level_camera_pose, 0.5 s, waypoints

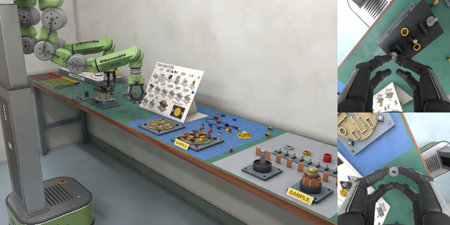R -185 532 1894, -1 100 -1, -99 -1 -15, 17, tips 18 -16 147, 18 16 146, -18 6 143, -18 -6 143. L -370 508 2153, -1 100 0, 11 0 99, 10, tips 18 13 146, 18 -13 146, -18 -13 146, -18 13 146. Base. Camera 641, 0 30 95, 100 2 0
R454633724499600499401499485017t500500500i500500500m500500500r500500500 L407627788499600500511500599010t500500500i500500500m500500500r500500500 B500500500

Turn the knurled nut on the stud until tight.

R454633724499600499401499485002t500512495i498482493m500494497r500506497 L405627793500600500413500549012t500501501i500499501m500499501r500501501
